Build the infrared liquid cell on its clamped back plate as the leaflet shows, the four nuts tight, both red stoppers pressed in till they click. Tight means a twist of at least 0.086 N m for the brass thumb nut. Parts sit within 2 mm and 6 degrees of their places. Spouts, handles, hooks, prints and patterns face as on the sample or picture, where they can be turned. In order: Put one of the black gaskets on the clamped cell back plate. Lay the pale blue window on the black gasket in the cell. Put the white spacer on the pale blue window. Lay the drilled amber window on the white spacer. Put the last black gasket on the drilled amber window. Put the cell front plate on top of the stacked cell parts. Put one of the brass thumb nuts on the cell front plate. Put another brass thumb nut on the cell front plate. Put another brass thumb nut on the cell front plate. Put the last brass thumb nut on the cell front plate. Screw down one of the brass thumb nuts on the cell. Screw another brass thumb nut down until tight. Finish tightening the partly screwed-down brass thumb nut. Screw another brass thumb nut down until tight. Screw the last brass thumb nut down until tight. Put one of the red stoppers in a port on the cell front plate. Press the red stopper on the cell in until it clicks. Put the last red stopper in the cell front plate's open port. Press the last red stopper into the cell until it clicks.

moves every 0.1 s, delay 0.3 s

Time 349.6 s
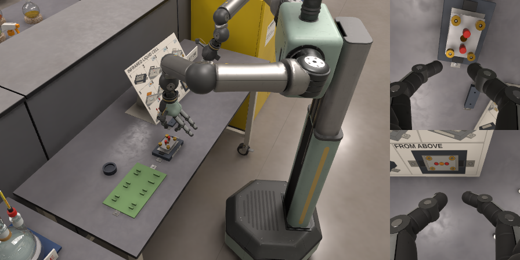C542 R507752644460590518540500592017t500482645i523603629m500516646r477602630e575658688 L475751531499600499406499535030t500524645i523398629m500477647r477398629e507650471

L504491498e502490501
hold
hold
hold
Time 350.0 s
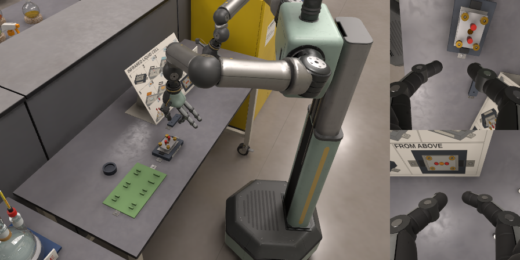C542 R507752644460590518540500592017t500482645i523603629m500516646r477602630e575658688 L480740530499600499406499535030t500525645i523398629m500477647r477398629e509642468

hold
hold
hold
hold
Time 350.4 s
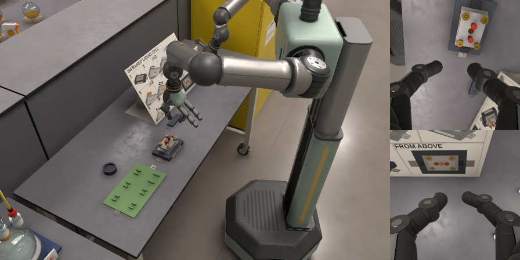C542 R507752644460590518540500592017t500482645i523603629m500516646r477602630e575659688 L480739529499600499406500535030t500525645i523398629m500477647r477398629e509641468

hold
hold
hold
hold
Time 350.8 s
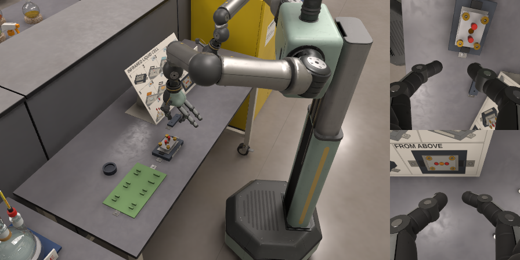C542 R507752644460590518540500592017t500482645i523603629m500516646r477602630e575659688 L480739529499600499406500535030t500525645i523398629m500477647r477398629e509641468

hold
hold
hold
hold
